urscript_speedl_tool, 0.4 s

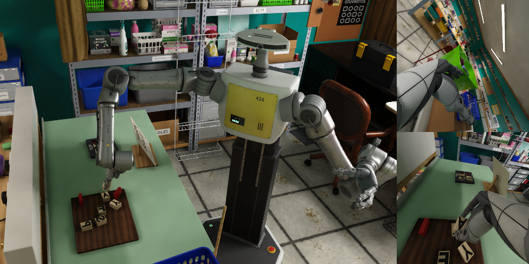R -340 1093 1287, -38 92 -9, -3 8 100, 23, tips 14 22 134, 16 75 136, 7 48 68, -11 47 60. L 495 731 896, -92 -12 -37, -33 -24 91, 104, tips 9 10 133, 25 -112 135, 6 -113 135, -11 -113 131. Base. Camera 1199, 3 53 85, 100 -6 0

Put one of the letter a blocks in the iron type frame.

speedl(in_tool([0.118, 0.239, 0.023, -0.14, 0.03, 0.59]), a=5) # right
rq_move(236) # right
set_thumb([-0.002, 0.000, 0.000]) # right
set_index([0.000, 0.000, 0.000]) # right
set_middle([0.000, 0.000, 0.000]) # right
set_ring([0.000, 0.000, 0.000]) # right
speedl(in_tool([0.000, 0.001, 0.000, 0.00, 0.00, 0.00]), a=5) # left
rq_move(0) # left
set_thumb([0.000, 0.000, 0.000]) # left
set_index([0.000, 0.000, 0.000]) # left
set_middle([0.000, 0.000, 0.000]) # left
set_ring([0.000, 0.000, 0.000]) # left
set_base([0.000, 0.000, 0.000])
